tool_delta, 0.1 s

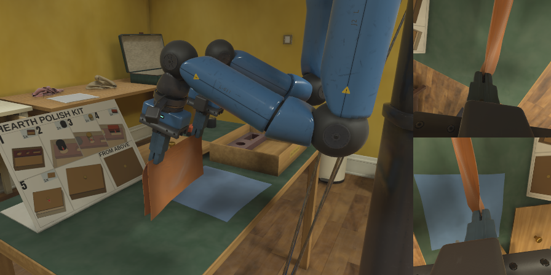R -27 263 869, -27 96 12, -87 -30 39, 2. L -114 261 675, -27 96 12, 87 30 -39, 2. Base. Camera 1245, 0 31 95, 100 1 0

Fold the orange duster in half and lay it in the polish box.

R450493498500502493498 L550519494499499493499 B500500500
